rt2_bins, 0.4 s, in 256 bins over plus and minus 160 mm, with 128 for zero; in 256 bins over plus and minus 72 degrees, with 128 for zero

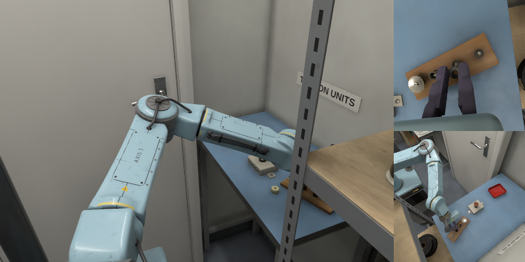R 641 242 65, 62 2 -78, 2 -100 0, 15. Camera 127 -249 609, 28 83 -49, 94 -35 -5

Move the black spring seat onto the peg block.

0 135 128 121 128 128 128 255
